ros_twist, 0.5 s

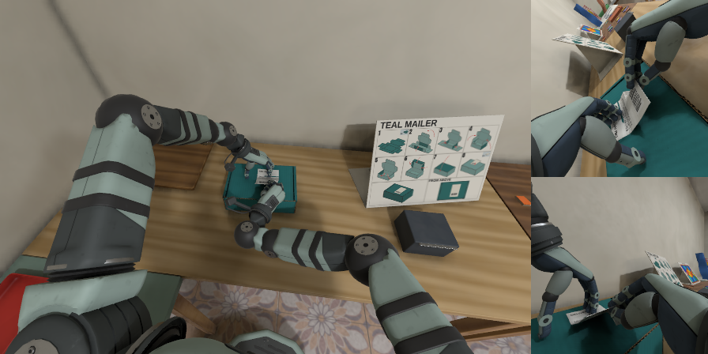R 551 168 111, 80 37 -46, 58 -67 46, 0, tips 10 35 102, 17 41 105, 1 42 104, -9 37 100. L 594 227 88, -2 3 -100, -52 86 4, 65, tips 13 0 105, 18 -78 105, 3 -77 105, -10 -79 102. Base. Head 20 49. Camera 127 29 655, 62 23 -75, 34 -94 0

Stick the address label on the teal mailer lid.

right_twist: {linear: {x: -0.001, y: -0.002, z: 0.003}, angular: {x: 0.00, y: 0.00, z: 0.00}}
right_gripper: {position: 0.030}
right_thumb: {thumb_x: 0.005, thumb_y: -0.043, thumb_z: 0.003}
right_index: {index_x: 0.000, index_y: 0.038, index_z: 0.000}
right_middle: {middle_x: 0.001, middle_y: 0.030, middle_z: 0.002}
right_ring: {ring_x: -0.002, ring_y: 0.038, ring_z: 0.003}
left_twist: {linear: {x: 0.001, y: -0.001, z: -0.001}, angular: {x: 0.00, y: 0.00, z: 0.00}}
left_gripper: {position: 0.067}
left_thumb: {thumb_x: 0.000, thumb_y: 0.000, thumb_z: 0.000}
left_index: {index_x: 0.000, index_y: 0.000, index_z: 0.000}
left_middle: {middle_x: 0.000, middle_y: -0.002, middle_z: 0.000}
left_ring: {ring_x: 0.000, ring_y: 0.000, ring_z: 0.000}
cmd_vel: {linear: {x: 0.000, y: 0.000}, angular: {z: 0.000}}
head: {pan: 0.00, tilt: 0.00}
